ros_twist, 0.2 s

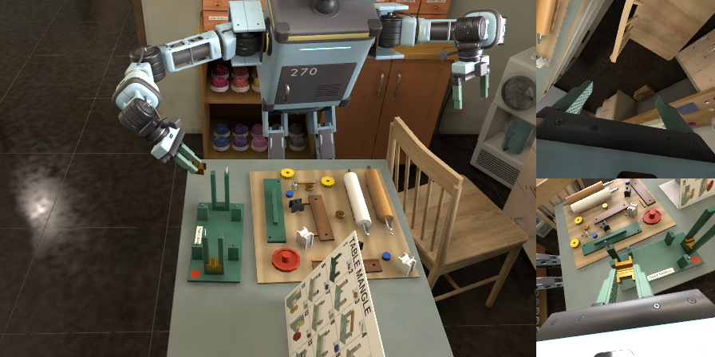R 518 -455 201, 23 67 -70, 95 -32 0, 27. L 443 385 311, 31 15 -94, -42 91 1, 110. Base. Camera 1658 -474 1128, -74 15 -65, 17 98 4

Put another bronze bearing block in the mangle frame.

right_twist: {linear: {x: -0.024, y: 0.142, z: 0.081}, angular: {x: 0.02, y: 0.02, z: 0.35}}
right_gripper: {position: 0.000}
left_twist: {linear: {x: 0.000, y: 0.000, z: 0.000}, angular: {x: 0.00, y: 0.00, z: 0.00}}
left_gripper: {position: 0.110}
cmd_vel: {linear: {x: 0.000, y: 0.000}, angular: {z: 0.00}}
